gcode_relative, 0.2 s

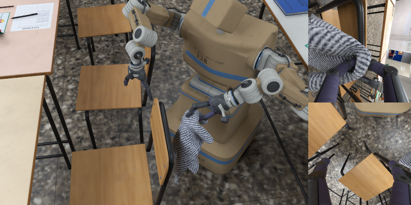R 482 -183 710, 0 0 -100, 0 100 0, 126, tips 0 -74 146, 0 74 147. L 560 147 842, 54 -64 -55, 38 -39 84, 1, tips 0 13 145, 0 -5 143. Camera 1250 523 1800, -52 -41 -75, -61 79 -1

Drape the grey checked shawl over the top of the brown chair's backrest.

T2 G91 G1 X7.2 Y-7.6 Z36.8 A-0.1 B-1.3 C0.9 S0.0
